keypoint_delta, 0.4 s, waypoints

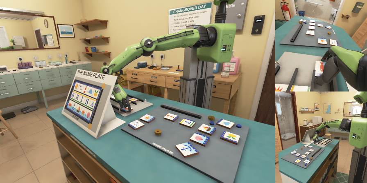R -74 340 758, 24 93 27, 44 14 -89, 42, tips 15 8 125, 15 86 126, 7 44 74, -10 40 66. Base. Camera 367, -1 32 95, 100 3 0

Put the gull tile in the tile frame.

R463491574455514471458510482t500500500i500499500m500500500r500500500
